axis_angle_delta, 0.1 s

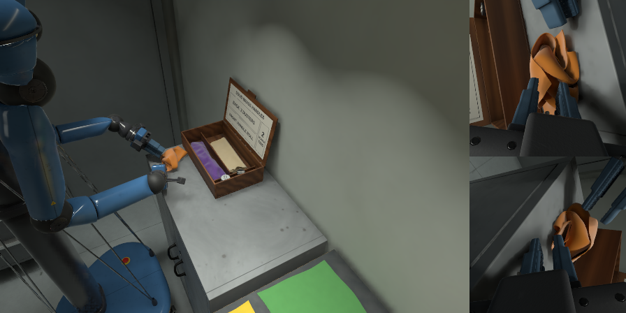R 366 14 24, 33 76 -56, 22 52 83, 17. L 391 113 59, 61 -57 -56, -41 38 -83, 25. Base. Camera 175 -913 880, 38 66 -65, 86 -50 0

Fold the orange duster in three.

right position: 0.3 0.6 -0.1; rotation: -0.08 0.15 0.99 0.6
left position: 0.2 -0.2 0.0; gripper: 2.3
